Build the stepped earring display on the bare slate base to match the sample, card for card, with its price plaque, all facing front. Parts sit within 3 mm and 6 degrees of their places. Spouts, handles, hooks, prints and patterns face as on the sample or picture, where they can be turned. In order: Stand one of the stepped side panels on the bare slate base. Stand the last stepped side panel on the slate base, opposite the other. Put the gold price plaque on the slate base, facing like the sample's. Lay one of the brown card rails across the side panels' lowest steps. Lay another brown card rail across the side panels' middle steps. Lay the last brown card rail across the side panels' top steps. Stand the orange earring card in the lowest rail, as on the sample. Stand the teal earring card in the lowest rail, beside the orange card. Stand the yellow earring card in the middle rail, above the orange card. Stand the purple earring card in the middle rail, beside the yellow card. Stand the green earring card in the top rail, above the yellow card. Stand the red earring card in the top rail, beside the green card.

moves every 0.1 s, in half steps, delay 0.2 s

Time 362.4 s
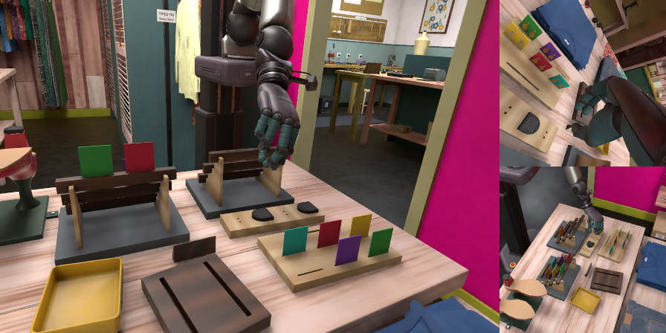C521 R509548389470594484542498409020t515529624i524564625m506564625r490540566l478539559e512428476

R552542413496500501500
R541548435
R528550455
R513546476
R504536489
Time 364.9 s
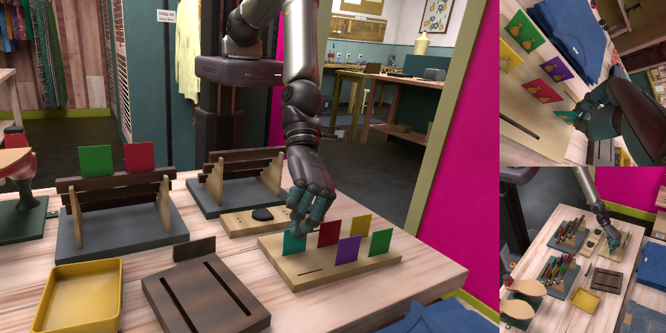C521 R522569368471594482542495409000t515538624i524551626m506551625r490540563l479540557e520457462

R498466500
R498466502r500501497l500501498
R500476502
R500486502i499495498r500501498l500501498
hold
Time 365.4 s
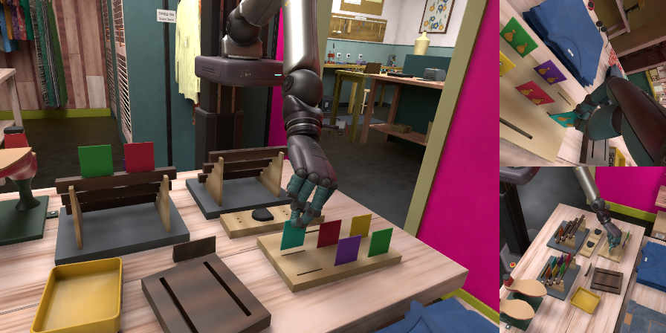C521 R522564368471594482542495409000t515538624i524550626m507551625r490541559l478541554e519453463

Rr500501498l500501498
hold
hold
R499474504
R495448509
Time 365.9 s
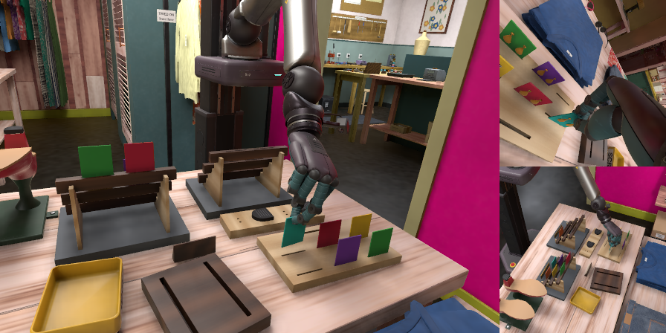C521 R522563368471594482542495409000t514537624i524548625m507551626r490542556l478542551e519452463

R490418530498502500500
R482404557
R476406584498504500500
R469416606498504500500
R463432619496506503500t503513496i499497499m499494497r499501500
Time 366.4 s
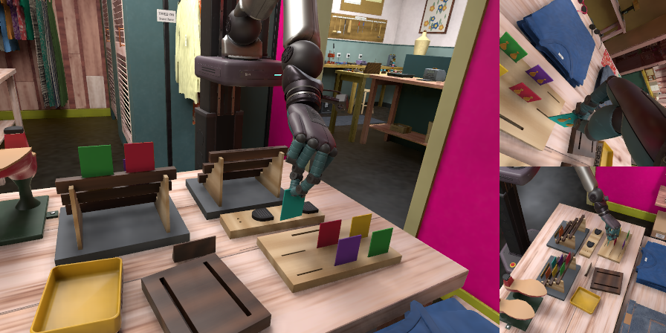C521 R520550373470594481541495409000t514537624i524548625m507551626r490542556l478542551e518442468

R462442625496506503500
R463450629496506503500
R461454629496506503500
R459456630496506503500
R459456632496506503500
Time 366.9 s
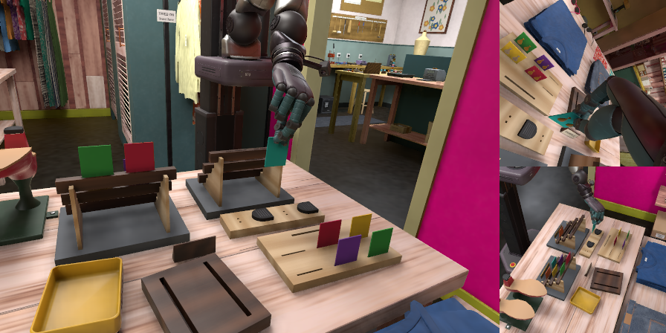C521 R513536398469593479538492408000t515538624i524549625m506551626r490543556l478542551e522423487

R459464633496506503500
R461480631496506503500
R462516623
R468552608496504503500
R475586577e565556460
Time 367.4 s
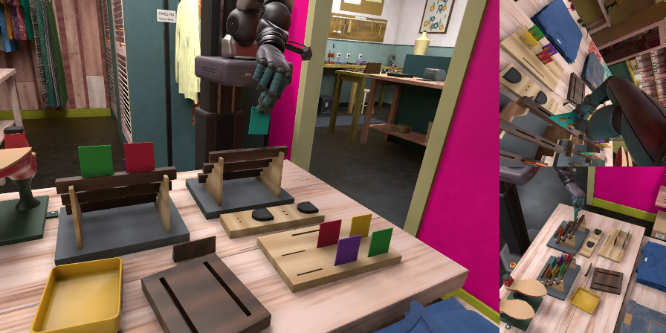C521 R504529426467591477534489407000t515538624i524549625m506551626r490543556l478542551e525411507

R483604549e578586428
R491604524
R494592511
R497570505
R496550503
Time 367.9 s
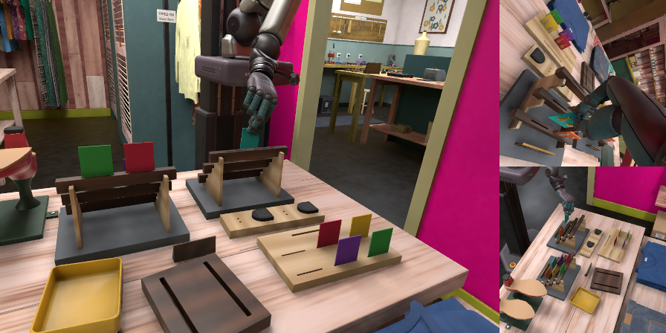C521 R500547438465591476533488406000t515538624i524549625m506551626r490543556l478542551e537422501

R498528502
hold
hold
hold
hold
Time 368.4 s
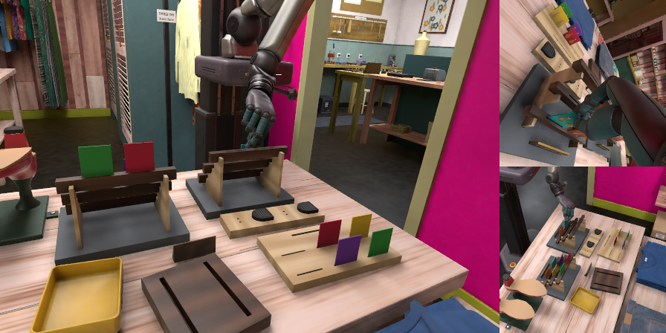C521 R500556439465591476533488406000t515538624i524549625m506551626r490543556l478542551e542433493

hold
R498500498
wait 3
R496498501
R496500501500496498500
R496500503502494498500i499497499m499493496
R496504503502494498500
R496506503
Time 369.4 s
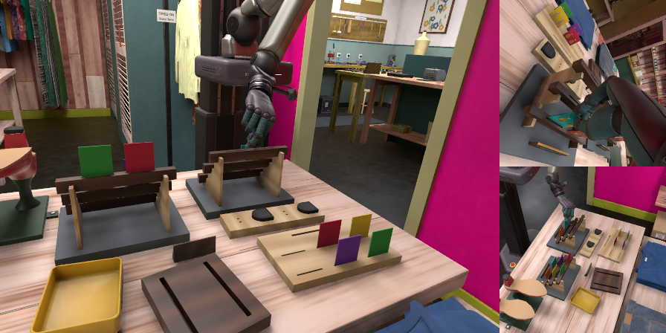C521 R500556438466591476534488407000t515538624i524549625m506551626r490543556l478542551e542433492

R498508502
R498510500
R496510499506500497500
R498498500500500500500
R498496502
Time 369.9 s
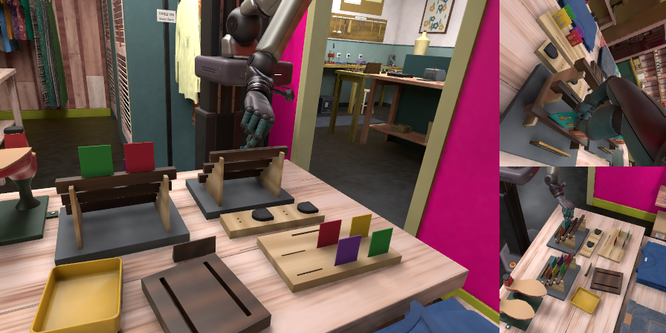C521 R500557439467591476536489407000t515538624i524550626m506551625r490543556l478542551e540434490

hold
hold
hold
hold
R498498500t501513496i498495498m500494497
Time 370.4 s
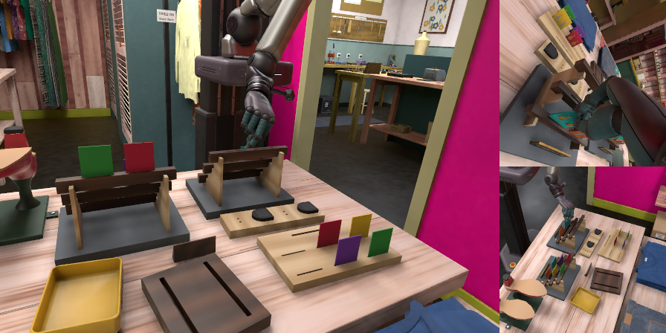C521 R500557439467591476536489407000t515538624i524550626m506551625r490543556l478542551e540433490

R498494500500498500500
R498494502501492504500
R498496502503484508500
hold
R498500500501490504500
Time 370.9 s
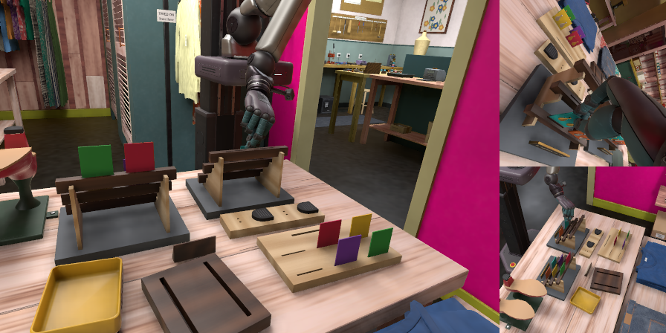C521 R500556439467591476538489408000t514538625i523549625m506551625r490543556l478542551e540433491

hold
hold
R498498502500500500500i500497499
hold
hold
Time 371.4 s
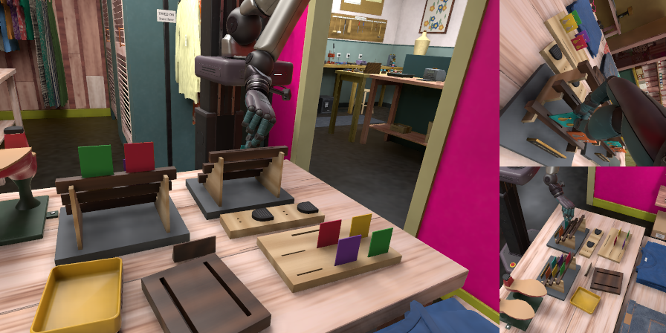C521 R500556439466590474544491411000t514538625i523549625m506551625r490543556l478542551e540433490

R498500500
R498500500502504498500
R498500498503512493500
R498500498503514493500
R498504500
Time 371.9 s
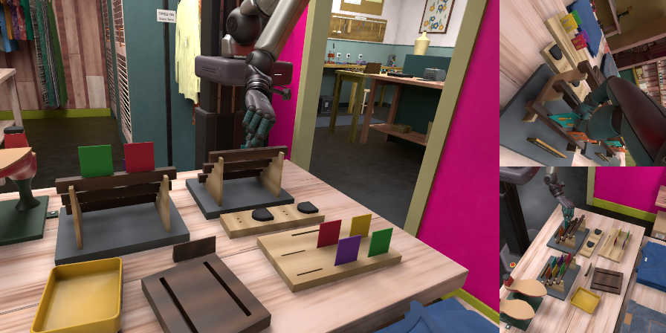C521 R500556439466590475544491410000t514538625i524549625m506551625r490543556l478542551e540433490

R500506500502506498500
R500508502
R498510500504500497500
R495510497510500497500
R491508495511500494500
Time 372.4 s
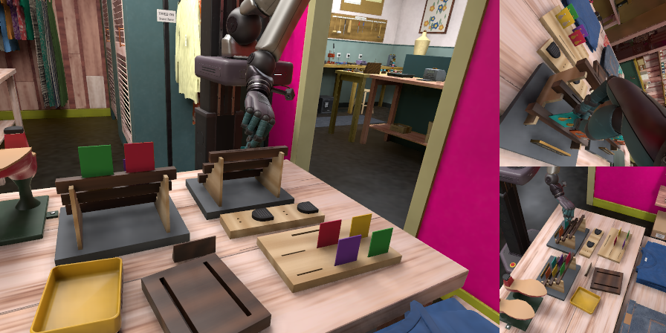C521 R500557439467592479537492407000t514538625i524549625m506551625r490543556l478542551e539432490

R491506495509500493500t503514495
R491504497
R496502499503500495500
R498500500
hold
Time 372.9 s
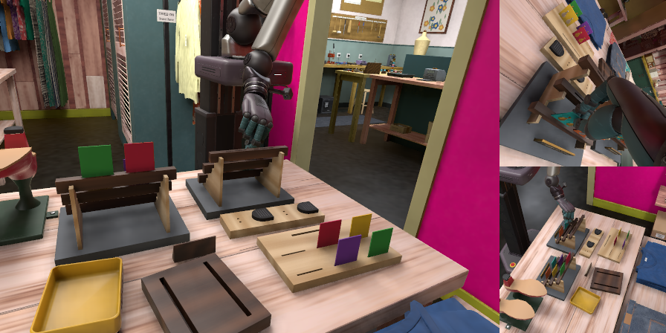C521 R499559438470594484537496407000t515538625i524550626m506551625r490543556l478542551e534431487

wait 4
R498502502
hold
hold
hold
Rt502510497i499497499m500495498
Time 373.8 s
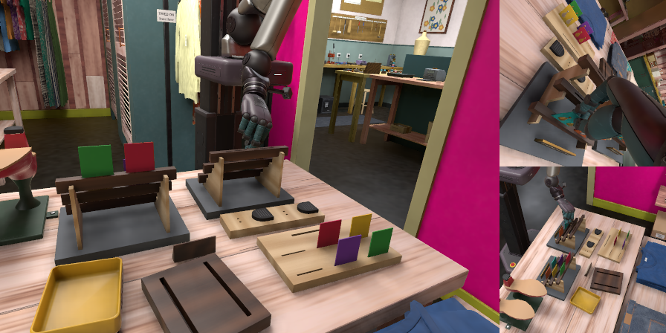C521 R499559438471594485537496407000t515538624i524550626m506551625r490543556l478542551e533431486

Rt501503499i500499500m500498499
Rt500499500i500501500m500501500
Rt500497500i500503501m500503500
Rt500495500i500505501m500505500
Rt501492500i500513500m500510500r500500503l501498502
Rt501497500i500511500m500508500r500499504l500499503
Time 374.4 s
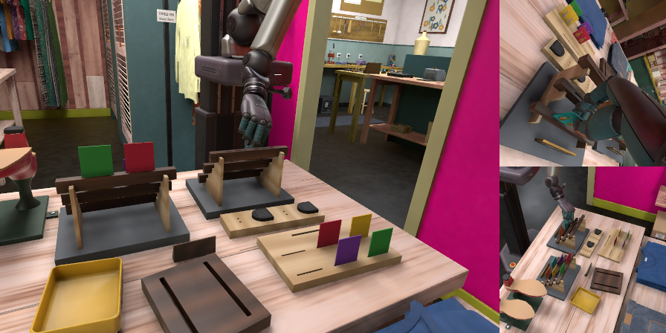C521 R499560438471594485537496407001t514536625i524551626m506552625r490543556l478542551e533431486

Rm500504500r500498507l501498506
Rt500502500i500501499l500499504
Ri499498499r500501503
Rr500500502l500500502
R496498503r500500502
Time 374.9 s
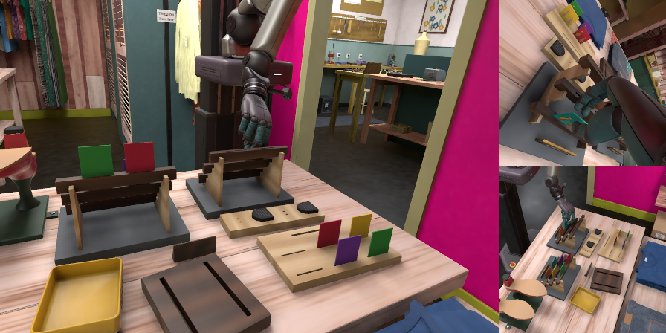C521 R499560438471594485537496407016t515532625i524563626m507561625r490541563l478539556e533431486

R497496505l501500502
R495492507r500499501
R495484507
R497466505
R496452503
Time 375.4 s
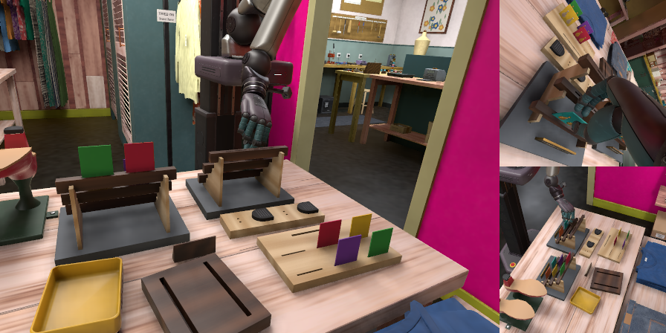C521 R499559439471594485537496407014t515532625i523561626m507561625r490540566l479539559e533430486

R498460502
R498476502
hold
hold
hold
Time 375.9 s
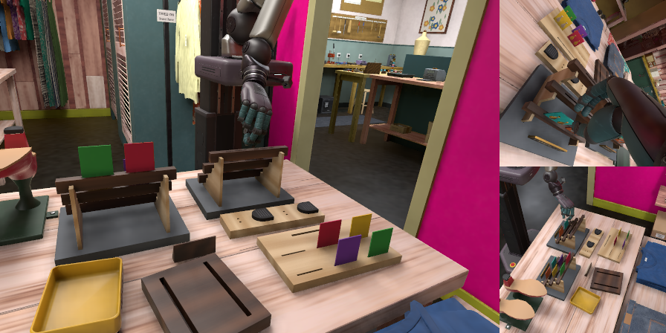C521 R499552439471594485537496407014t515532625i523561626m507561625r490540566l479539559e529423491

hold
R500476500t500497500i500503500m500503500
R507454493
R528436472498500502500i500502500
R551438450498498502500
R574458426499498504500
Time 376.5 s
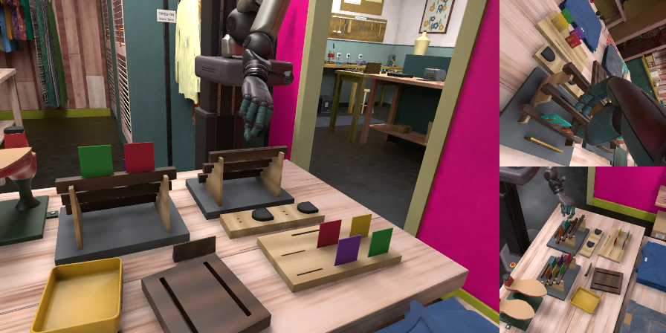C521 R499548438471594485537496407019t515530625i523564626m507564625r490540566l479539559e527420494

R586484412499498504500
R593506407499498504500
R595518407497498505500
R595522407497498505500
R593524407497496505500
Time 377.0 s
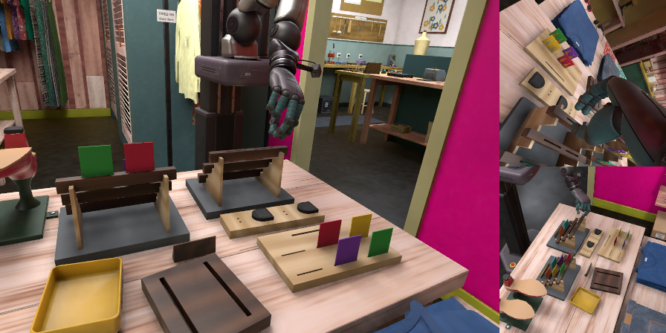C521 R516542422468593484538497408020t515529625i523564626m507564625r490540566l479539559e532419501

R593526407
R593528407496496503500
R593528407496498503500
R592530409497498505500
R586536414497498505500
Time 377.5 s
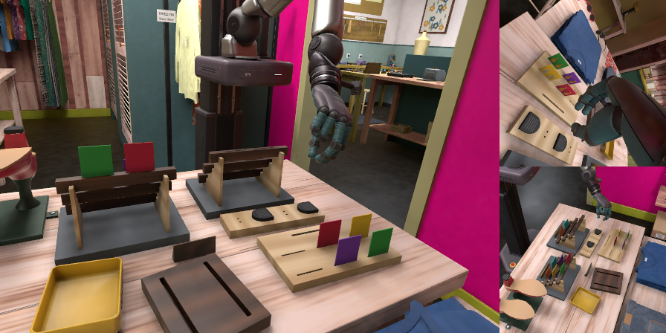C521 R536548402466592481540496408020t515529625i523564626m507564625r490540566l479539559e544433495

R576542424
R558550439496498503500
R540552458
R523548476
R509538491
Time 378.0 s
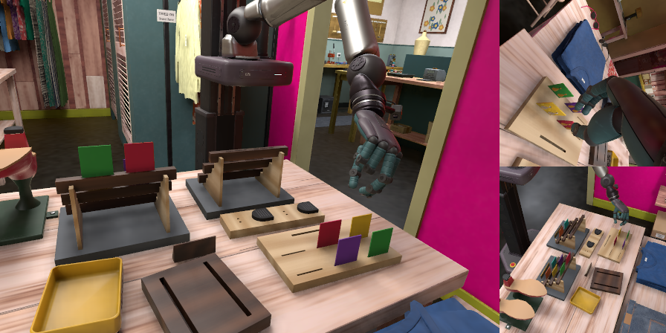C521 R553557385463591480541496409020t515529625i523564626m507564625r490540566l479539559e552452489

R500524498
R498510500
hold
hold
hold
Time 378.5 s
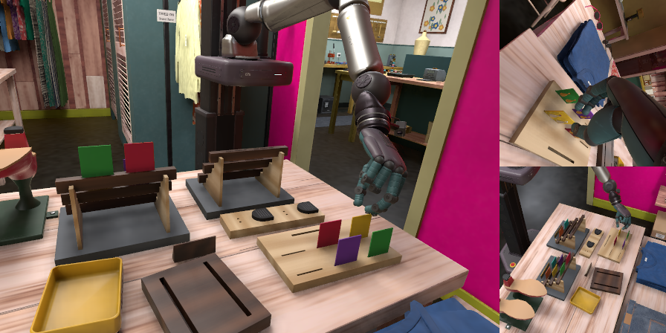C521 R555563383463590479541496409020t515529625i523564626m507564625r490540566l479539559e554461487

hold
hold
R496498501
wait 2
R498508500t500507500i500494500m500495500
R496520499
R496530499t500506500i500494500m500495500
R496532501t500506500i500494500m500495500
R498524500t500505500i500494500m500495500
R498514502t500506500i500493500m500495500
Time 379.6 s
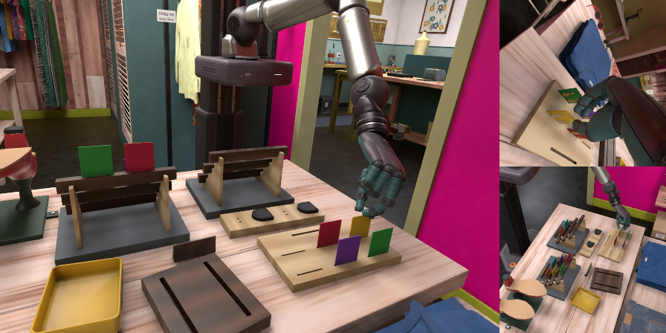C521 R555566383463590479541496409008t515536625i524558626m507559625r490540566l479539559e555463486

R498506500m500494500
Rt501506498i499497498m500499499
Rt502511496i499496498m499498498r500501498l500500498
R498502502502500500500t502514494i498495497m499497497r500500497
R498502502t502512495r500500497l501500497
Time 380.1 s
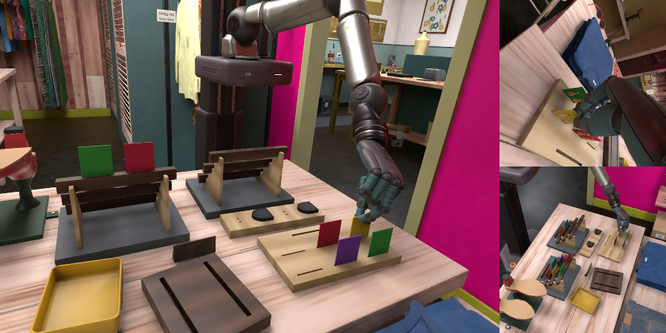C521 R555569383463590479541495409000t515539626i524552626m507553626r490540566l479539559e555466486

Rt502511496r500500497
Rm500495498r500500497l501501498
R496494501r500500497l500501498
R496482501
R496470501r500501497l500500498
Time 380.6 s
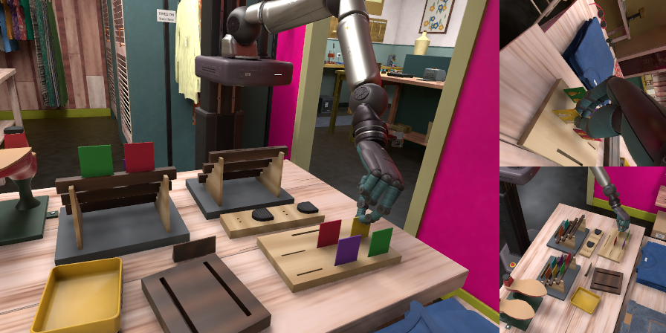C521 R555569383463591479541496409000t514541624i523553625m506554625r490540561l479540555e555466485

R498462500
R498468502r500501498l500501498
hold
Rr500501498
hold
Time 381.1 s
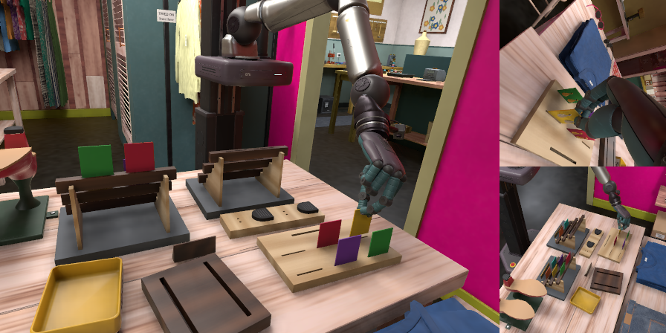C521 R555564383463591479541496409000t515541624i523553625m507554625r490541558l478541552e554461486

hold
R487478506
R472458516
R446438532498500500500
R422434548498500502500
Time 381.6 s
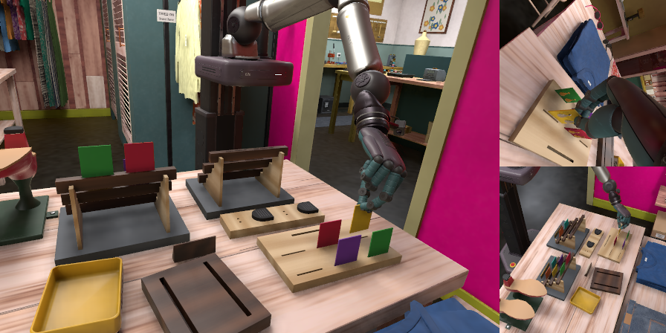C521 R554562383463591479541496409000t515541624i523553625m507554625r490542556l478541552e554460486

R404434559496500503500
R393438567
R389440569499500504500
R387442570499500504500
R387444570499500504500
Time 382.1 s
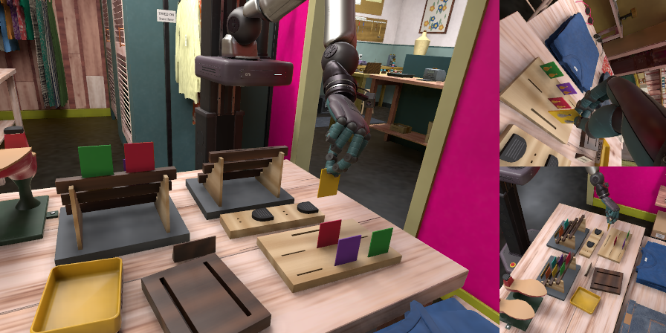C521 R537548394462590477541495409000t515541624i523553625m507554625r490542556l478541552e549442492

R387444570498502502500
R387444570498502502500
R387446570499502504500
R385454572497500505500e444440529
R385466570e444452520
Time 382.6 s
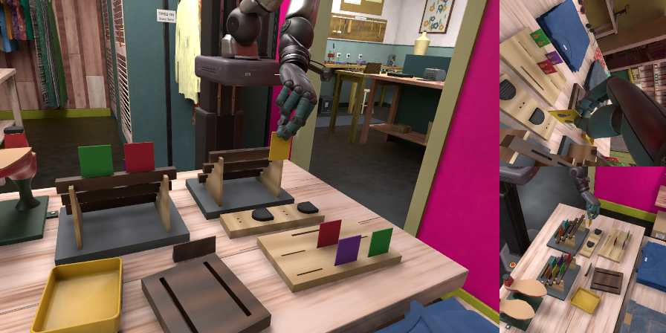C521 R513536408460588476541494409000t515541624i523553625m507554625r490542556l478541552e537425498

R394498564498502502500e461478496
R409532556498502502500e481508468
R439560537
R467570521
R487562510
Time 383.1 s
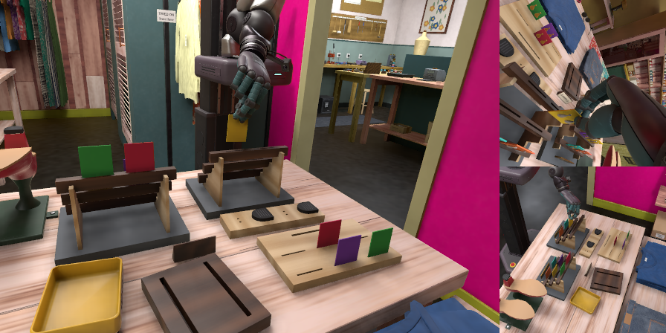C521 R491535421458587474541493409000t515541624i523553625m507554625r490542556l478541552e527416499

R495548505
R496528503
hold
hold
hold
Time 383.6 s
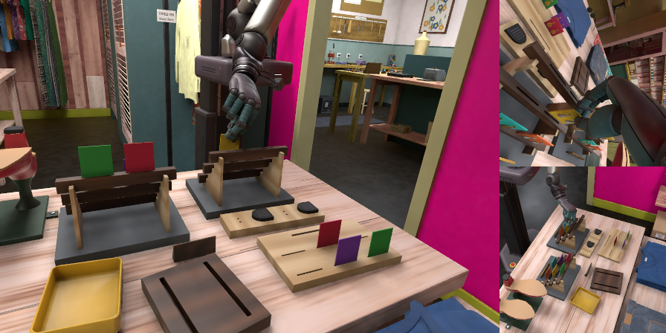C521 R488546423457587474541493409000t515541624i523553625m507554625r490542556l478541552e531426490

hold
hold
hold
R500498502
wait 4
R500500502
R501502504
R501504504502500500500
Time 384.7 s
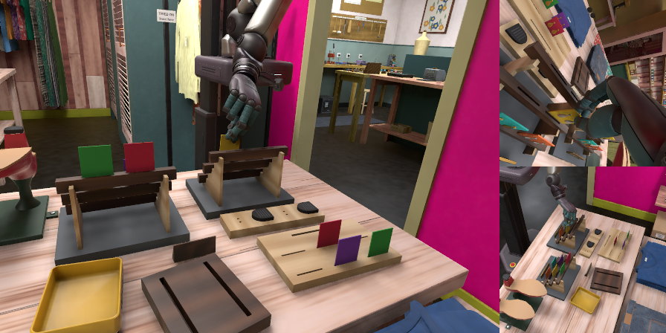C521 R489546423457587474541493409000t515541624i523553625m507554625r490542556l478541552e531426490

R500506502
R498508502
R498510502
R498510498506500497500
R493508495511500494500
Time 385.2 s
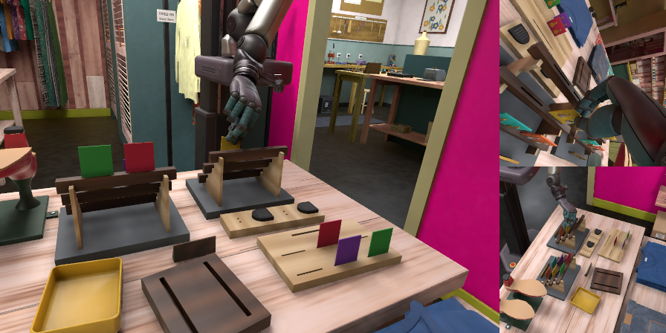C521 R489547423457587475541494409000t515541624i523553625m507554625r490542556l478541552e532427489

R491506495511500494500
R491504497507500493500
R496504499503500495500
hold
hold
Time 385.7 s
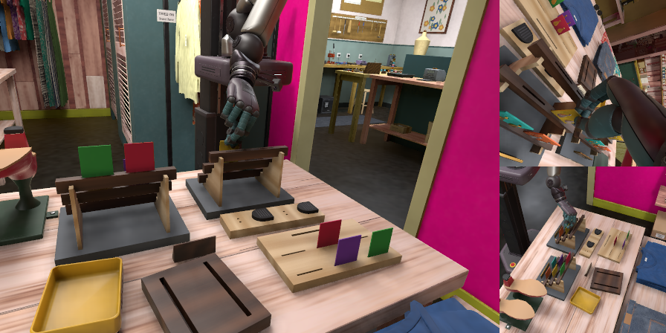C521 R488549422460590480541498409000t515541624i523553625m507554625r490542556l478541552e527425487

Ri499495498m499494497r500501500l500500499
hold
hold
hold
hold
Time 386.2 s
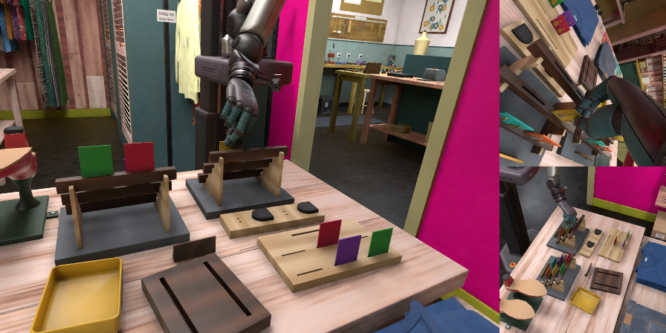C521 R488549422461590481541498409000t515541624i523553625m506554625r490543556l478541551e525425486

R498500502
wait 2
R498500502t501506498i500497499m500497498
Rt501500500i500499500m500499500
Rt500498500i500502500m500502500
Rt500496500i500504500m500504500
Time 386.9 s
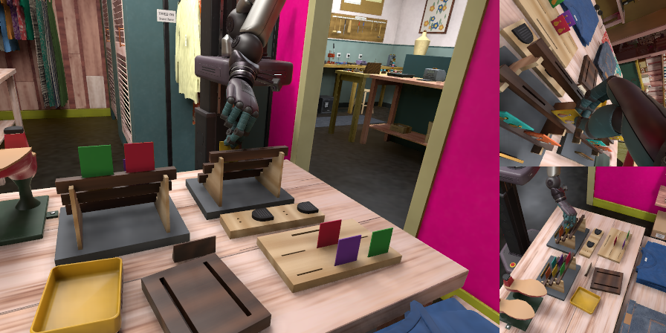C521 R488549422461590481541498409000t515541624i523553625m506554625r490543556l478541551e525425486

Rt500493500i500508500m500508500r500499502l500499501
Rm500505500r500498504l501498505
Ri500504500r500499503l501499504
Rt501499500i500501500r500499506
R498500502r500499505l500499504
